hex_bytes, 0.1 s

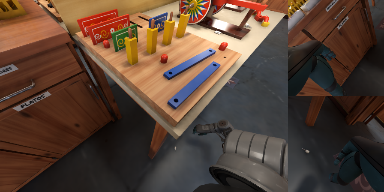R 426 882 252, -1 100 -1, -97 0 24, 13, tips 15 27 124, 15 66 125, 6 44 75, -10 40 67. L -463 261 -193, 0 100 0, 33 0 -94, 96, tips 15 12 123, 21 -106 124, 4 -106 125, -13 -107 122. Base. Head -48 55. Camera 1081, 0 81 58, 100 0 0

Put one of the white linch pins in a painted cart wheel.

8948B08CB800801813DE8800800800800800800800800800800800800800800800800800800000800800800800800800800800800800800800800800800800800
